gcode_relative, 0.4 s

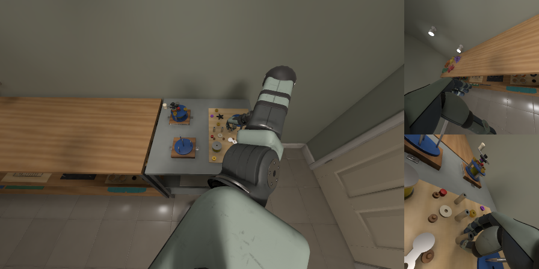R 255 -595 40, 0 0 -100, 98 -18 0, 10, tips 13 27 104, 20 51 105, 5 49 105, -8 35 51. L 511 276 422, 0 0 -100, -100 0 0, 81, tips 13 10 103, 18 -89 104, 3 -89 105, -11 -90 102. Base. Head -54 55. Camera 95 -60 734, 33 -46 -82, -81 -59 0

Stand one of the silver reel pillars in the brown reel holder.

T1 G91 G1 X4.3 Y9.0 Z35.6 A0.0 B0.0 C0.0 S0.0
